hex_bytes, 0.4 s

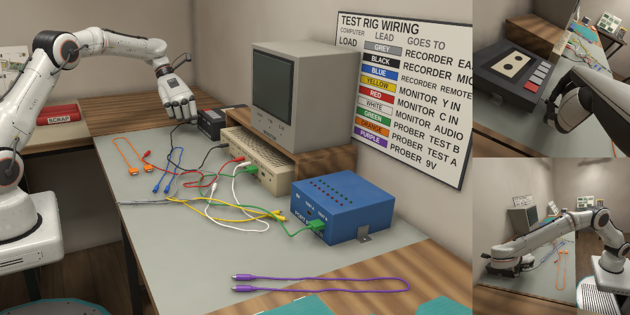R -167 487 1416, 20 97 12, 44 2 -90, 0, tips 25 52 154, 26 78 156, 9 64 89, -14 61 79, -31 60 72. Base. Camera 519, 0 40 92, 100 0 0

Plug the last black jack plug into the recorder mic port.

8117FC7FB7F080B7FFFFF800800800800800800800800800800800800800800800800800800
